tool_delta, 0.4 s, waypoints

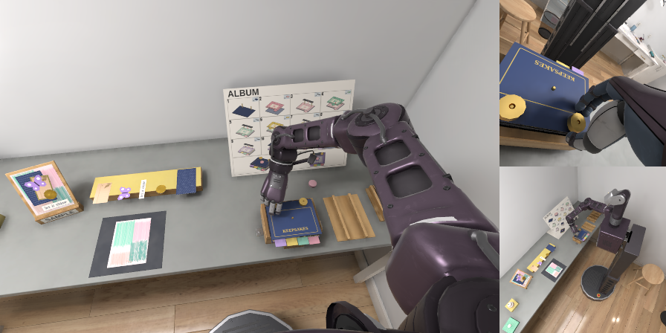R 78 646 333, 0 100 0, -29 0 -96, 30, tips 12 18 104, 20 61 105, 5 61 105, -8 34 56, -18 33 50. Base. Camera 1576, 0 81 59, 100 0 0

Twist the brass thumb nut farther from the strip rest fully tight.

R501499500500500500491t500505500i500493500m500495500r500500500l500500500 B500500500
